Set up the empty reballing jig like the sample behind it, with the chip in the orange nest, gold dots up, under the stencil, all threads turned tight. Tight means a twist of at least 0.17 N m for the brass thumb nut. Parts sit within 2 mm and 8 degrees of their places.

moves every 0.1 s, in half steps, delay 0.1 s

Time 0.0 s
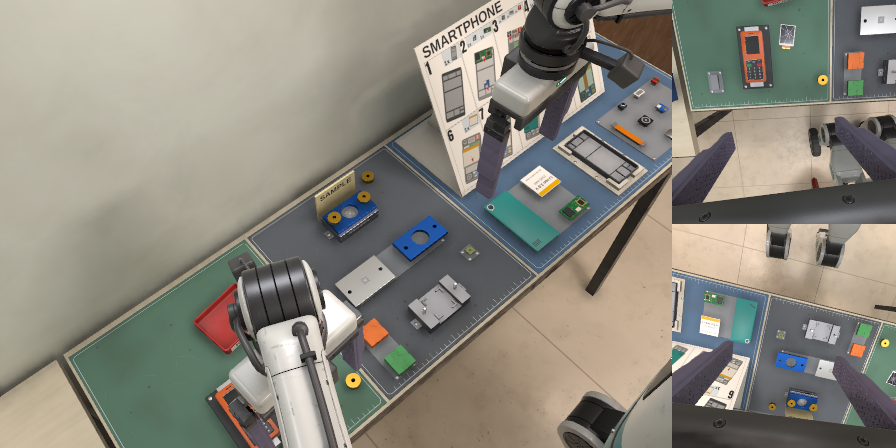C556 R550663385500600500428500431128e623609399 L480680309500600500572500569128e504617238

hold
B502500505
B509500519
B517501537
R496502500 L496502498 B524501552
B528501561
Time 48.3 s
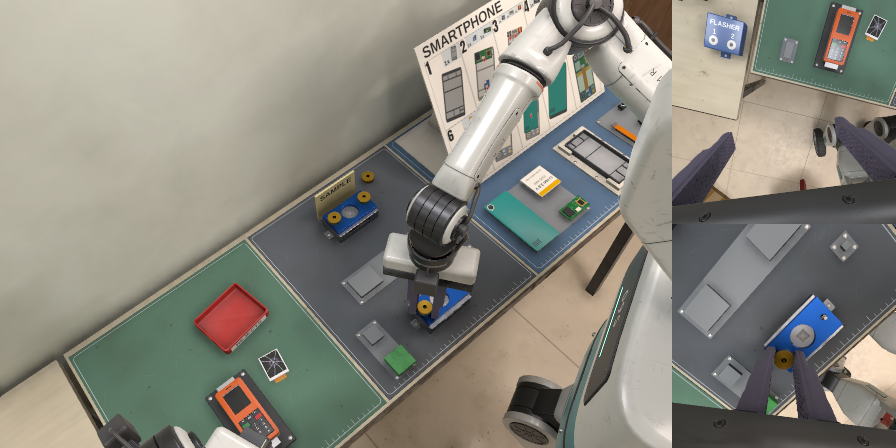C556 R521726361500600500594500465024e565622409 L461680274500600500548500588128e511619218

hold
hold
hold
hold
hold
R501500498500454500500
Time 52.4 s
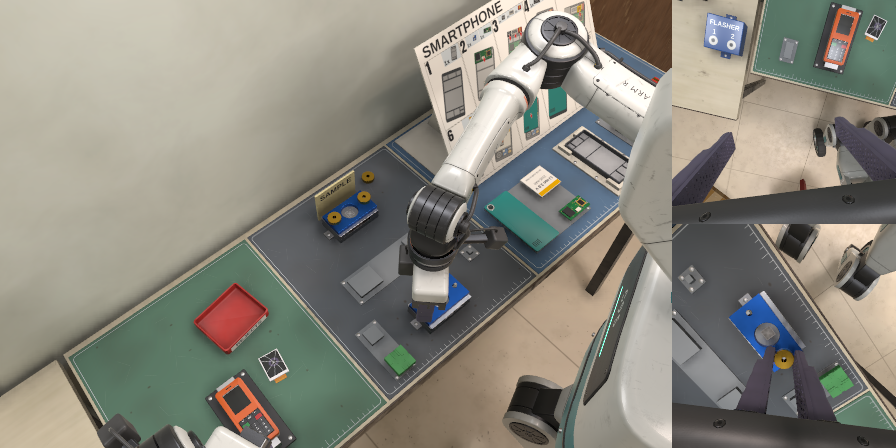C556 R521726361500600500479500402024e565647421 L461680274500600500548500588128e511619218

R500500500500610500500
R500500500500612500500
R500500500500612500500
R500500500500610500500e500486496
R498500499500610500500
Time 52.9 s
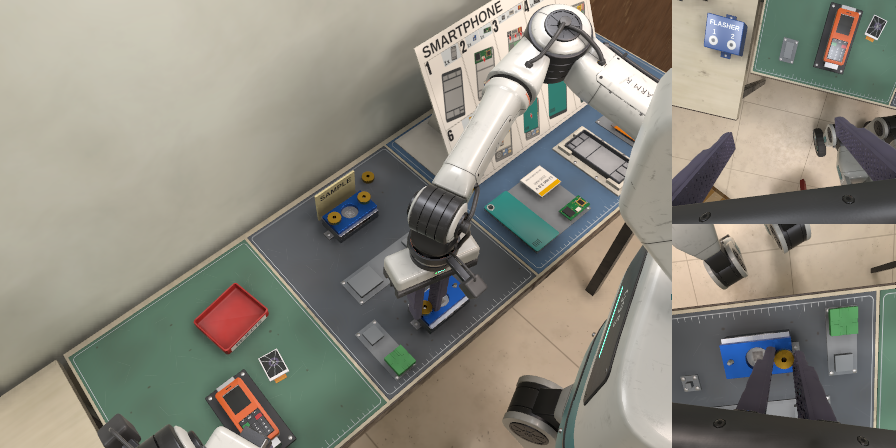C556 R521726361500600500405500469024e565643421 L461680274500600500548500588128e511619218

R498500499500610500500e501480494
R498500499500610500500
R498500499500610500500
R498500499500610500500
R498500499500610500500
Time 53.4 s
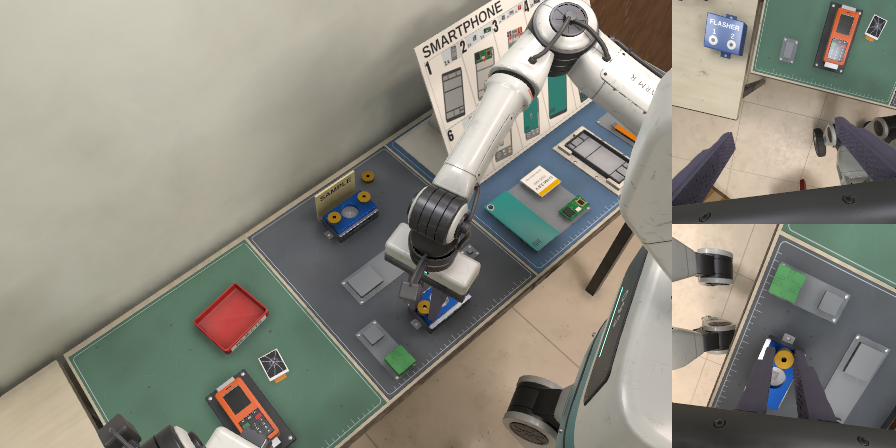C556 R521726361500600500425500566024e565639419 L461680274500600500548500588128e511619218

R498500499500610500500e502478492
R498500499499610502500
R498500499499610502500
R497500501500610500500
R497500501500610500500e501478489
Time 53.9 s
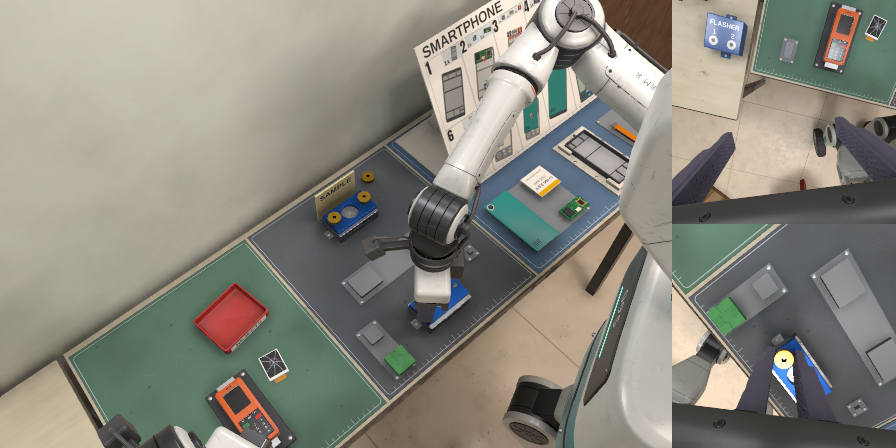C556 R521726361500600500518500598024e565634417 L461680274500600500548500588128e511619218

R497500501500610500500
R497500501500612500500
R497500501500612500500
R497500501502610501500e501472483
R497502501502610501500
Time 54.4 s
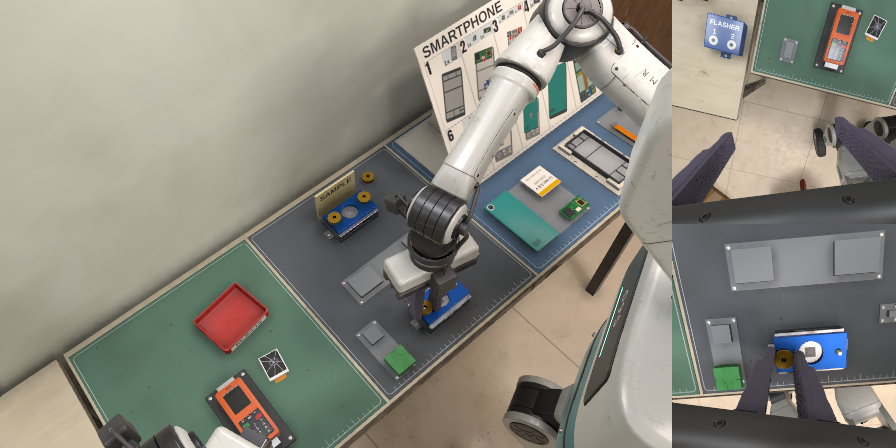C556 R521726361501600500594500534024e565629414 L461680274500600500548500588128e511619218

R499502502500610500500
R499502502500602500510
R499500502502564501508
R499500502502524501500
hold
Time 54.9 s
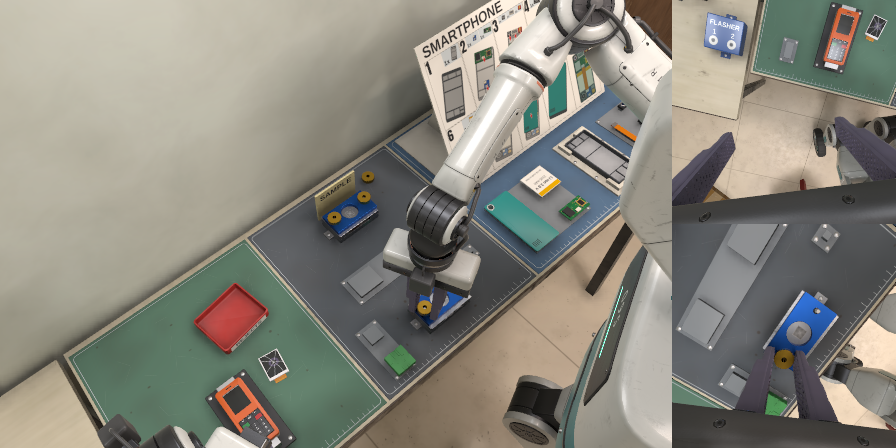C556 R521726361500600500590500456033e565622409 L461680274500600500548500588128e511619218

hold
hold
hold
hold
R500500500500454500500
R500500500500410500500
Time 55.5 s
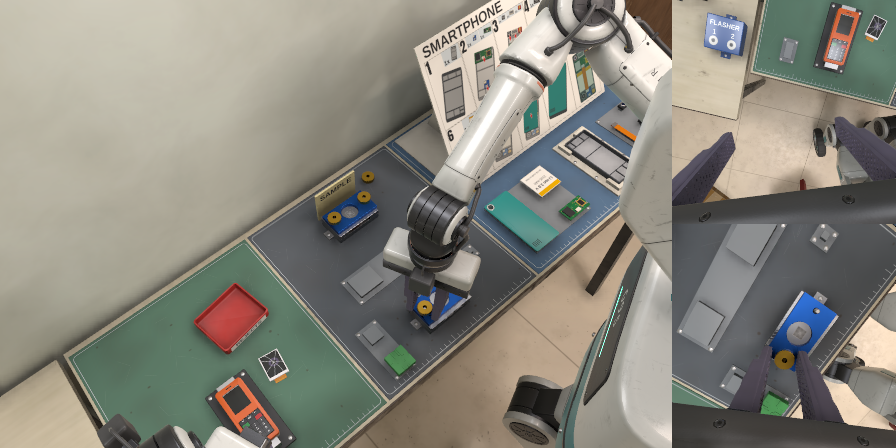C556 R521726361500600501595500468032e565623410 L461680274500600500548500588128e511619218

R500502500498394499500
R500502500500394500500e500520515
R500500500500394500500
R501498498500394500500
R500500500500392500500
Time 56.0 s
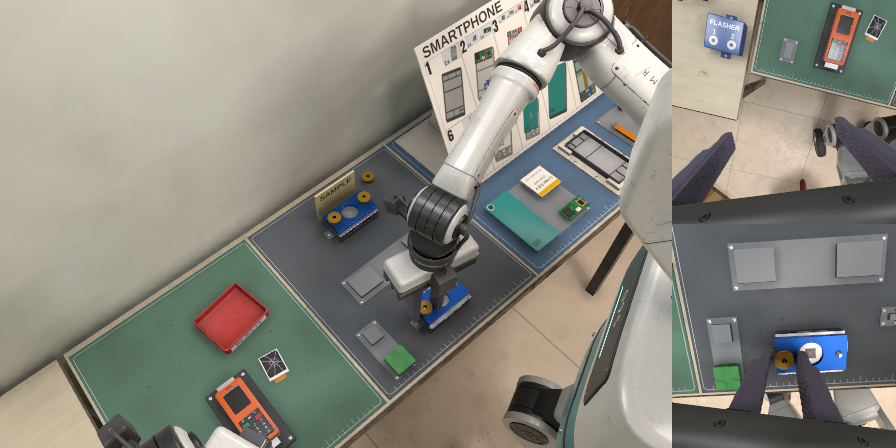C556 R521726361500600500584500554032e565628414 L461680274500600500548500588128e511619218

R500500500500392500500
R500500500500394500500
R500500500500394500500e499516506
R498500499500394500500
R500500500500392500500
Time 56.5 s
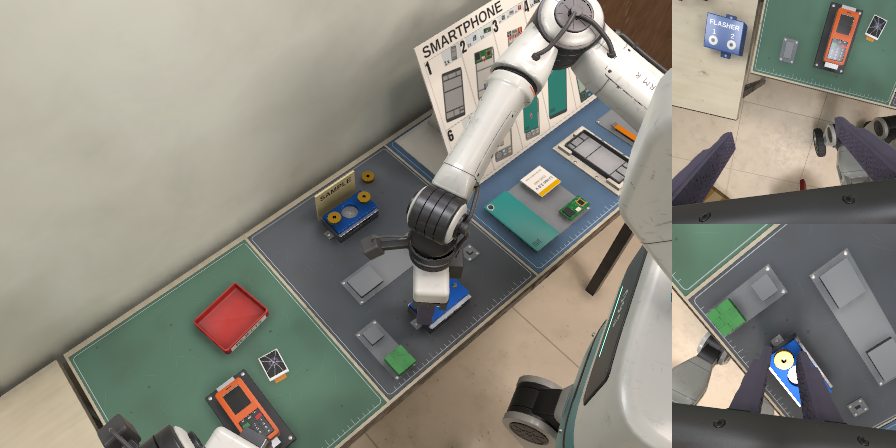C556 R521726361500600500499500600032e565634417 L461680274500600500548500588128e511619218

R500500500500392500500
R500500500500394500500
R500500500500394500500e500510504
R500500500500400500468
R500500500500436500500
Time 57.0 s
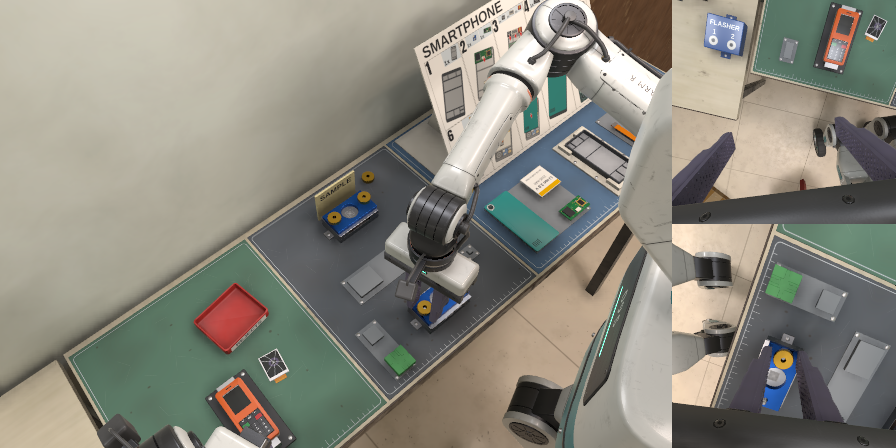C556 R521726361500600500411500545032e565640419 L461680274500600500548500588128e511619218

R500500500500480500500
R500500500500534500500
R499500502500576500500
R499500502500594500500
R500500500500598500500e501480494
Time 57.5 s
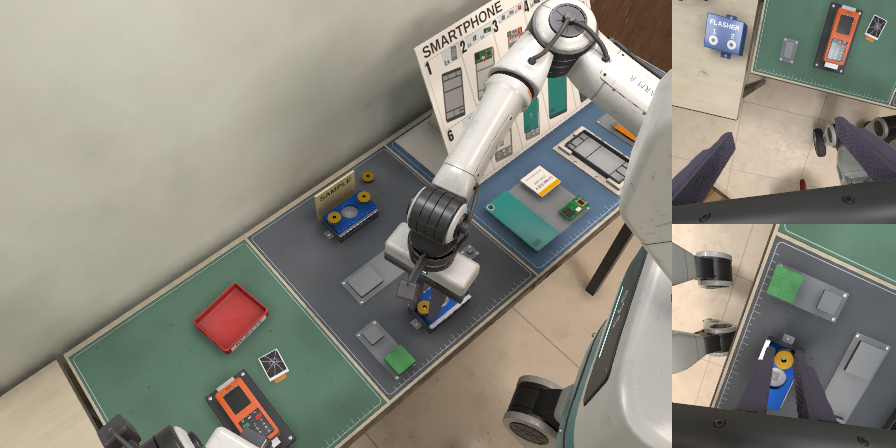C556 R521726361500600500426500567024e565639419 L461680274500600500548500588128e511619218

R500500500500600500500
R500500500500598500500
R500500500500598500500
R500500500500598500500
R500500500500596500500e501478489
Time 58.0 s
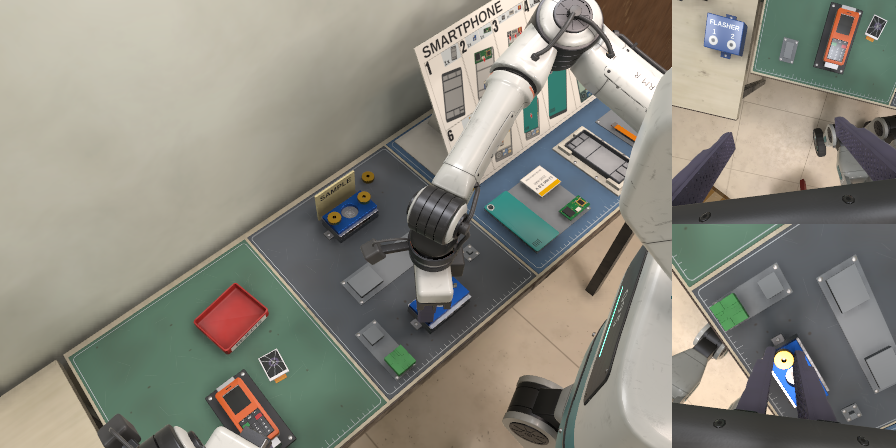C556 R521726361500600500509500600024e565635418 L461680274500600500548500588128e511619218

R500500500500596500500
R500500500500598500500
R500500500500598500500
R500500500500598500500
R500500500500592500500
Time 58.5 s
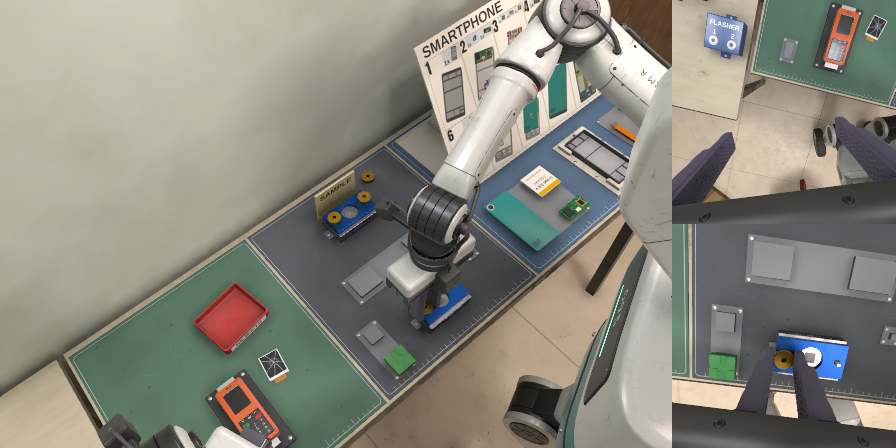C556 R521726361500600500584500554024e565630415 L461680274500600500548500588128e511619218

R500500500500558500500e500482487
R498500499500524500500
hold
hold
R498500499500538500500
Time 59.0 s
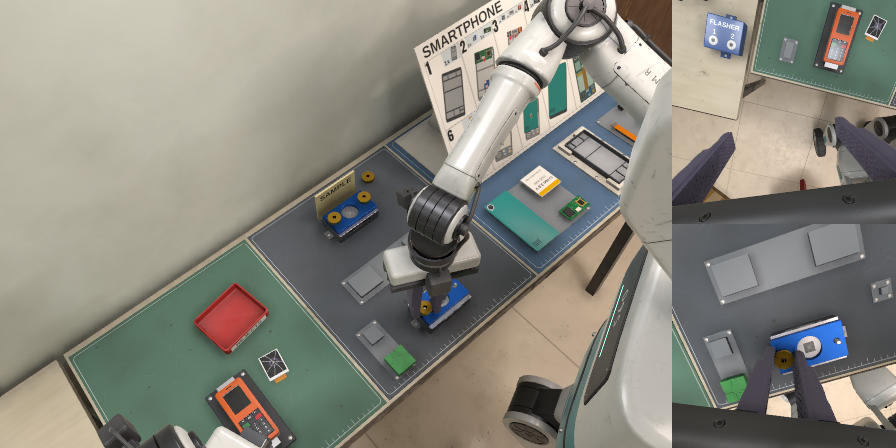C556 R521726361500600500597500523023e565627413 L461680274500600500548500588128e511619218

R500500500500574500500
R498500499500590500500
R500500500500584500500
R499500502500552500500
R500500500500520500500
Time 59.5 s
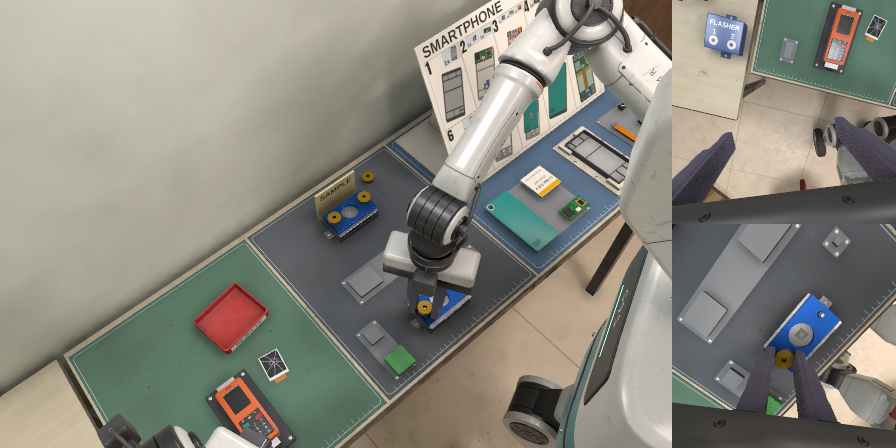C556 R521726361500600500593500463024e565623410 L461680274500600500548500588128e511619218

R499500502500508500500
hold
R499500502500504500510
R499500502500502500508
hold
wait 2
